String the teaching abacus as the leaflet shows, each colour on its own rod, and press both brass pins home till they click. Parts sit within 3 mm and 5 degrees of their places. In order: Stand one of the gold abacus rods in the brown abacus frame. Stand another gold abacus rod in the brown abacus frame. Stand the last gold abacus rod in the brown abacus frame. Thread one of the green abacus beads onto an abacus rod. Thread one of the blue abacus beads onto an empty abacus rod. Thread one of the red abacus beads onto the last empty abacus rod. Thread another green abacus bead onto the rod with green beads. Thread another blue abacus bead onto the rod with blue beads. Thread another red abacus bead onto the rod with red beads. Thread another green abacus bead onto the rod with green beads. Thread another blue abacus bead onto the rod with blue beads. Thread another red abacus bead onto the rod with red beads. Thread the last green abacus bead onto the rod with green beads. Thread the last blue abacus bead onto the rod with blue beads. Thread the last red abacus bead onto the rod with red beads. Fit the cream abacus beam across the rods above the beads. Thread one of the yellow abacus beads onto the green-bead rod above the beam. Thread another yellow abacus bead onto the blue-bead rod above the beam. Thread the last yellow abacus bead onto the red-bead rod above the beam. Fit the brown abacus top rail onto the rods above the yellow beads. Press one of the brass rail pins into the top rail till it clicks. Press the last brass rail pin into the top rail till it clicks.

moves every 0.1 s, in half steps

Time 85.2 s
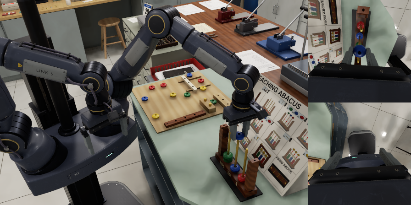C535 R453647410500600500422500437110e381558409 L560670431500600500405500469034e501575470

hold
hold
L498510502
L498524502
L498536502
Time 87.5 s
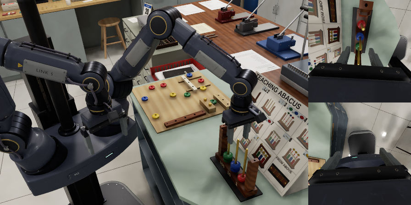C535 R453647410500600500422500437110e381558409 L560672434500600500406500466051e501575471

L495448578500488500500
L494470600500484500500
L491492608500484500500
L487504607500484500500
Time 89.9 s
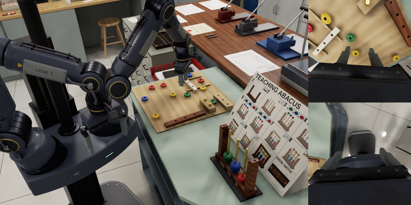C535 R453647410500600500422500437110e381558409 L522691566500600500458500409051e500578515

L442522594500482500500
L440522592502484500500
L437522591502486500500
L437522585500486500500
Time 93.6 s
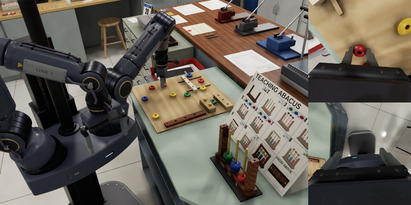C535 R453647411500600500422500437110e381558409 L498714601500600500479500402035e501604544

L518464475502504500500
L534464453500508500500
L547464433500512500500e517458444
L558462418500514500500e517452434
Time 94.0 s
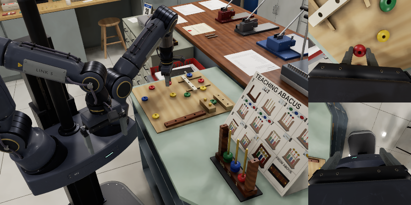C535 R453647411500600500422500437110e381558409 L506707590500600500472500404035e504596535

L559464412500514500500e511450433
L555466412500514500500
L554466407498516500500
L551466409498516500500
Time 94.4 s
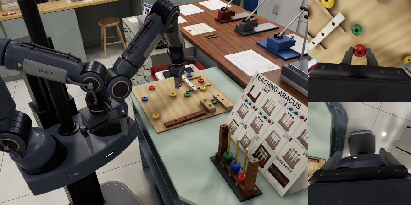C535 R453647410500600500422500437110e381558409 L518700573500600500463500407035e504584521

L549466409500516500500
L548468406500516500500
L546468404498516500500
L546468402498518500500
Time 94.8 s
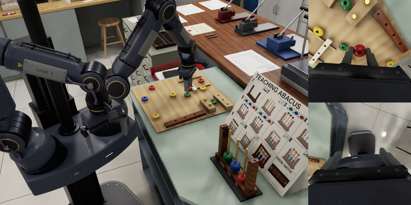C535 R453647410500600500422500437110e381558409 L530692550500600500450500413035e500576509

L544468404500518500500
L542468404500518500500
L540468403500518500500
L536470403498518500500
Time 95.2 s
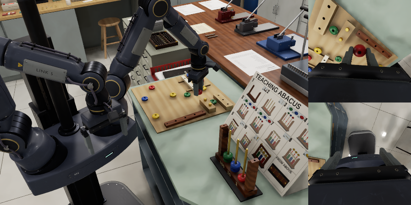C535 R453647410500600500422500437110e381558409 L540686528500600501439501421035e495570501

L537470399498518500500
L535470400500518500500
L533470396500518500500
L533470398498518500500
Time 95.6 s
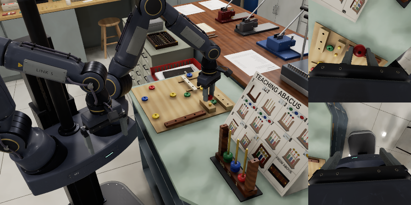C535 R453647410500600500422500437110e381558409 L548680506500600500429500430035e492567497

L531470396498518500500
L527472397500518500500
L525472395500518500500
L525474397498518500500e508506461
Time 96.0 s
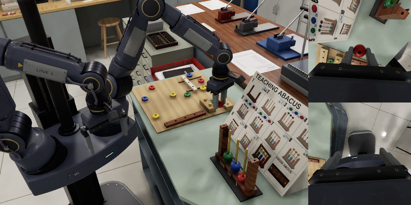C535 R453647410500600500422500437110e381558409 L555674483500600500420500440035e492567491

L523474394498518500500
L521474394500516500500
L517476397500516500500
L515478393498516500500
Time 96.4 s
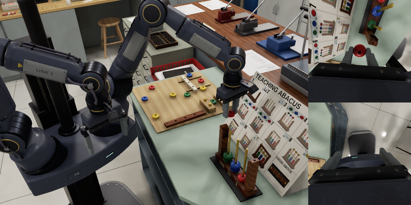C535 R453647410500600500422500437110e381558409 L560669460500600500413500451035e495569481

L515478393498516500500
L513480393500516500500
L510484390500516498500
L508490392500514498500
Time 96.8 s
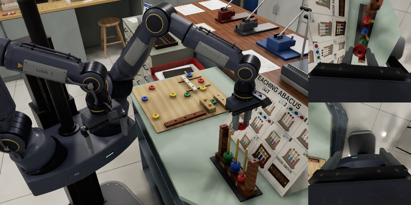C535 R453647410500600500422500437110e381558409 L563665436500600501407500462035e499574471

L503498397498512500500
L500508411498512500500
L498518439
L499524471500504500500
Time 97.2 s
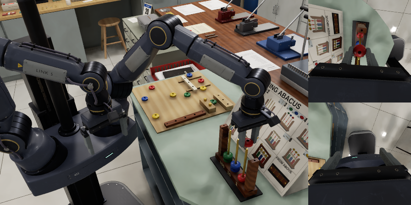C535 R453647410500600500422500437110e381558409 L564668420500600500405500468035e502580460

L498516489
hold
L498498502
hold
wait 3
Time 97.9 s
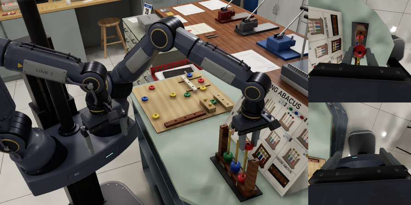C535 R453647410500600500422500437110e381558409 L564670419500600500405500469035e503581459

L495496503
hold
L498498502
hold
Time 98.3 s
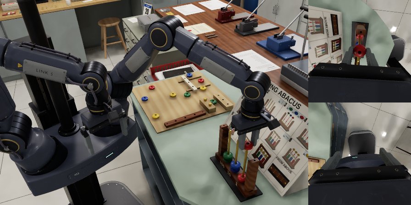C535 R453647410500600500422500437110e381558409 L564669419500600500405500469035e503581459

hold
L498510502
L498524502
L498536502
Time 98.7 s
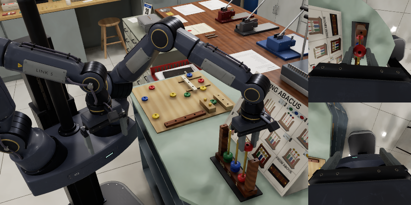C535 R453647410500600500422500437110e381558409 L564671419500600500405500469035e504582459

L498546500
L498562500
L498576502
L498566502
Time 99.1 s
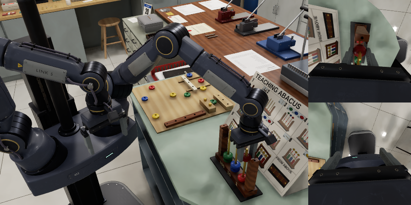C535 R453647410500600500422500437110e381558409 L564686419499600500405500469035e507587456

L496548499498500498517
L496524499
L498506502500500500500
hold
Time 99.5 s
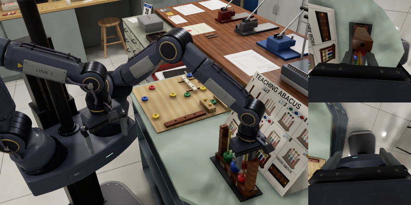C535 R453647410500600500422500437110e381558409 L564693419500600500405500469035e509590454

hold
L496498499
hold
hold
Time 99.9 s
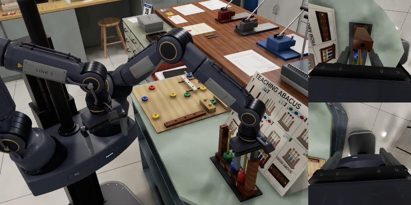C535 R453647410500600500422500437110e381558409 L564693419500600500405500469052e509590454

hold
L498476502
L498450502
L497424506500492500500
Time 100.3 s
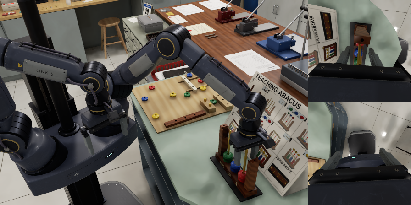C535 R453647410500600500422500437110e381558409 L563686420500600500405500468052e508587456

L493410515500482500500
L488406539500476500500e463450530
L483418564500474500500
L480442584500472500500
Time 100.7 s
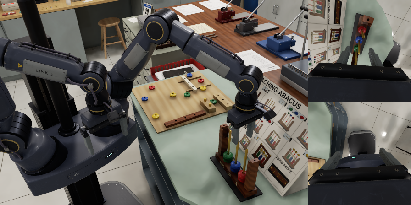C535 R453647410500600500422500437110e381558409 L561667430500600499413500452052e500577463

L478468596502470500500
L479488602502468500500
L483500605500468500500
L485510607500466500500
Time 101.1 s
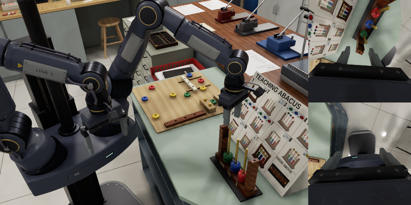C535 R453647410500600500422500437110e381558409 L557666452500600500427500432052e494569476

L487516605500466500500
L489520606500466500500
L489524604502466500500
L492526600502466500500
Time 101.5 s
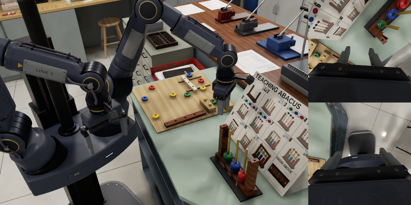C535 R453647410500600500422500437110e381558409 L555671475500600500447500415052e492567485

L493530604500464500500
L495532605500464500500
L497534603500464500500
L500536601500464500500
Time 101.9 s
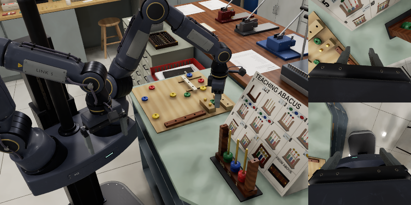C535 R453647410500600500422500437110e381558409 L554679498500600500472499404052e495569489

L502536600502466500500
L504538602502466498500
L504540598500468498500
L507540596500468500500
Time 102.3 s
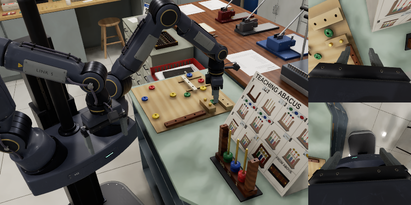C535 R453647410500600500422500437110e381558409 L556688520500600500497500400052e503575492

L508542599500468500500
L509544597500470498500
L511546595500470498500
L512546585500474500500
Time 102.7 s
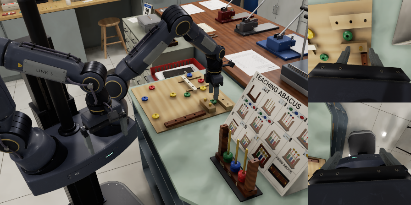C535 R453647410500600500422500437110e381558409 L558698540500600500520500402052e514586500

L512544577502478500500
L509538554502484498500
L504528525500492498500
L500516510500496498500
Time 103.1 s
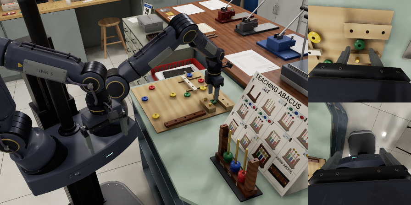C535 R453647410500600500422500437110e381558409 L560706550500600500530500405052e520596506

hold
hold
hold
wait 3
Le505504493
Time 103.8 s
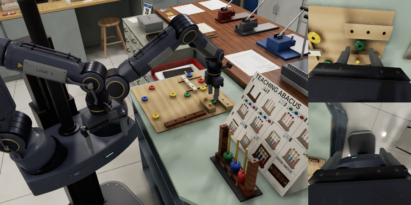C535 R453647410500600500422500437110e381558409 L560706550500600500531500405052e520597506

L498498500
hold
L498498500
L498500500
L498518500
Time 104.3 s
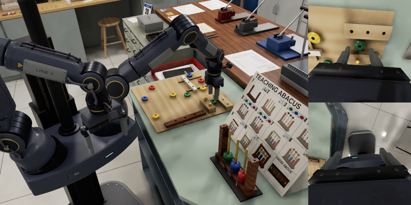C535 R453647410500600500422500437110e381558409 L561707550500600500531500405052e521597505

L498538500
L498542500
L498534500500500500460
L498520500500500500460
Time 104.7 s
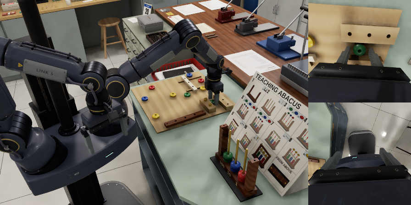C535 R453647410500600500422500437110e381558409 L561715550500600500531500405052e523603507

L498508500500500500460
hold
hold
L498498500500500500460
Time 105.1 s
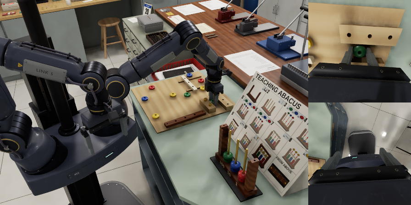C535 R453647410500600500422500437110e381558409 L561716550500600500531500405035e524604507

L498498500500500500490
L498498500500500500490
L498498500500500500490
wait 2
L498478502
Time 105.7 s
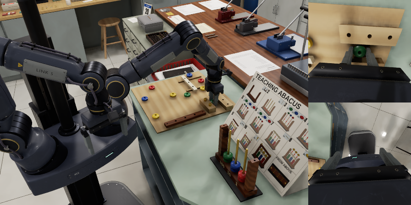C535 R453647410500600500422500437110e381558409 L561716550499600500531500405035e524604507

L498454500
L496436497500504500500
L497428493500510500500
L496420473500522500500
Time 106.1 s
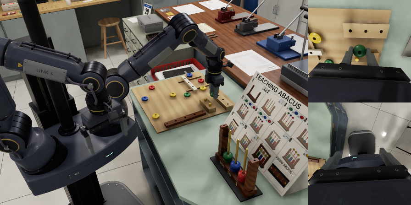C535 R453647410500600500422500437110e381558409 L561702549500600500525500403035e520596505

L496416449500530500500
L495422430500534500500
L493436420500538500500
L493450418500538500500
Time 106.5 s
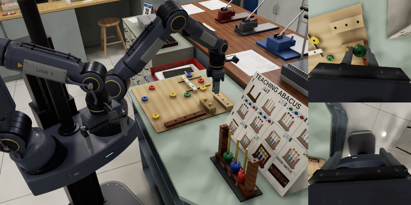C535 R453647410500600500422500437110e381558409 L560687533500600501498501400035e510581498

L493456416498536500500
L493462416498536502500
L493466416500536502500
L493470416500536500500
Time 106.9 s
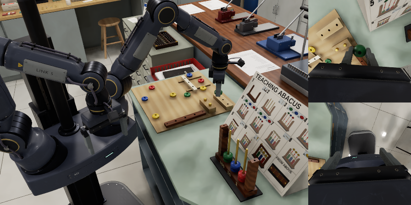C535 R453647410500600500422500437110e381558409 L559679514500600500471500404035e501573494

L494472414500536500500
L493474416500536500500
L493476416498536500500
L492476414498538500500
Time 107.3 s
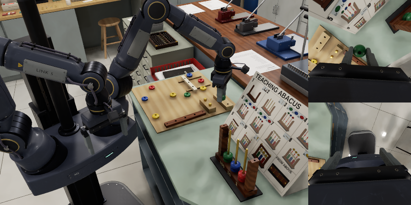C535 R453647410500600500422500437110e381558409 L558674496500600500446500416035e496569491

L492478414500538500500
L492480412500538500500
L492482412500536500500
L493482408500536500500
